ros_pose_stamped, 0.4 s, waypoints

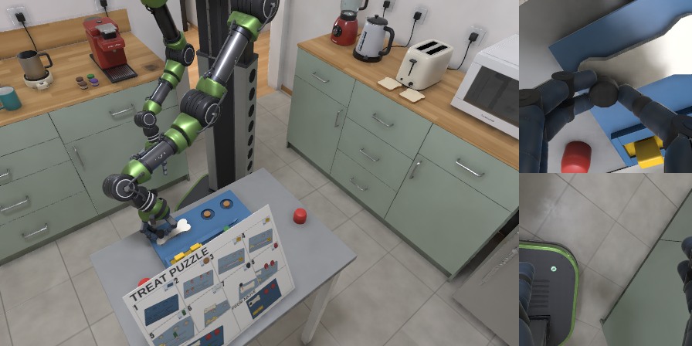R 278 -205 720, 32 -22 -92, 21 -93 29, 126, tips 0 -75 146, 12 74 147, -12 74 147. L 651 176 916, 0 0 -100, -53 85 0, 17, tips 0 18 144, 12 -16 146, -12 -16 146. Base. Camera 1088 693 1826, -65 -27 -71, -43 90 4
right_pose: {position: {x: 0.2779, y: -0.2050, z: 0.7204}, orientation: {x: 0.972, y: 0.129, z: 0.147, w: 0.130}}
right_gripper: {position: 0.1261}
right_thumb: {thumb_x: 0.0000, thumb_y: -0.0749, thumb_z: 0.1456}
right_index: {index_x: 0.0115, index_y: 0.0737, index_z: 0.1467}
right_middle: {middle_x: -0.0115, middle_y: 0.0737, middle_z: 0.1467}
left_pose: {position: {x: 0.6510, y: 0.1756, z: 0.9155}, orientation: {x: -0.276, y: 0.961, z: 0.001, w: 0.001}}
left_gripper: {position: 0.0171}
left_thumb: {thumb_x: 0.0000, thumb_y: 0.0180, thumb_z: 0.1445}
left_index: {index_x: 0.0115, index_y: -0.0162, index_z: 0.1460}
left_middle: {middle_x: -0.0115, middle_y: -0.0162, middle_z: 0.1457}
base: {forward: 0.0000, left: 0.0000, turn_left: 0.000}

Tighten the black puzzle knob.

right_pose: {position: {x: 0.2780, y: -0.2050, z: 0.7204}, orientation: {x: 0.972, y: 0.129, z: 0.147, w: 0.130}}
right_thumb: {thumb_x: 0.0000, thumb_y: -0.0748, thumb_z: 0.1456}
right_index: {index_x: 0.0115, index_y: 0.0736, index_z: 0.1468}
right_middle: {middle_x: -0.0115, middle_y: 0.0736, middle_z: 0.1468}
left_pose: {position: {x: 0.6525, y: 0.1756, z: 0.9166}, orientation: {x: 0.106, y: 0.994, z: -0.001, w: 0.001}}
left_gripper: {position: 0.0023}
left_thumb: {thumb_x: 0.0000, thumb_y: 0.0018, thumb_z: 0.1377}
left_index: {index_x: 0.0115, index_y: -0.0024, index_z: 0.1407}
left_middle: {middle_x: -0.0115, middle_y: -0.0026, middle_z: 0.1407}
base: {forward: 0.0000, left: -0.0001, turn_left: 0.000}
